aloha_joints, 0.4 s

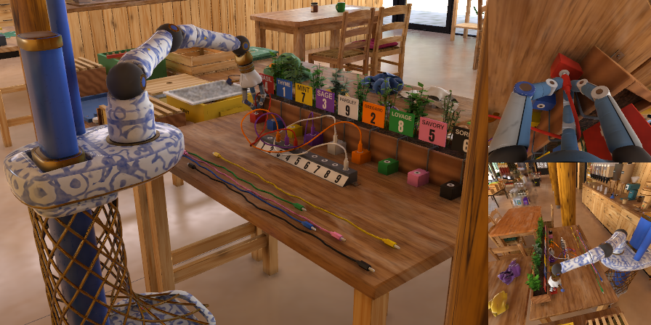R joints -45 75 -56 54 52 60 -1, 690 233 890, 24 -6 -97, 97 7 24, 4, tips 0 -19 145, 6 3 146, -4 0 145. Torso joints 577. Base. Camera -532 -1471 1505, 52 77 -38, 82 -57 -4
[-0.788, 1.306, -0.973, 0.938, 0.902, 1.040, -0.013, 0.03, 0.000, -0.019, 0.145, 0.006, 0.003, 0.146, -0.004, 0.000, 0.145, 0.577, 0.000, 0.000, 0.000]

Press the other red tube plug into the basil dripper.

[-0.787, 1.314, -0.968, 0.939, 0.904, 1.033, -0.014, 0.30, 0.000, 0.012, 0.125, -0.033, -0.019, 0.104, 0.034, -0.020, 0.103, 0.577, 0.000, 0.000, 0.000]
